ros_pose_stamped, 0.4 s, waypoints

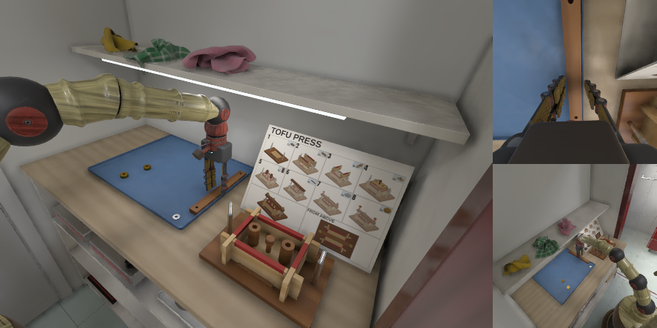R 767 -5 47, 1 0 -100, 18 -98 0, 42. Base. Camera 338 -512 554, 64 56 -52, 69 -72 6
pose: {position: {x: 0.7667, y: -0.0049, z: 0.0471}, orientation: {x: 0.996, y: 0.090, z: 0.003, w: 0.001}}
gripper: {position: 0.0421}
base: {forward: 0.0000, left: 0.0000, turn_left: 0.000}

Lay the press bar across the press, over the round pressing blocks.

pose: {position: {x: 0.7671, y: -0.0058, z: 0.0370}, orientation: {x: 0.996, y: 0.090, z: 0.003, w: 0.001}}
base: {forward: -0.0002, left: -0.0001, turn_left: 0.000}
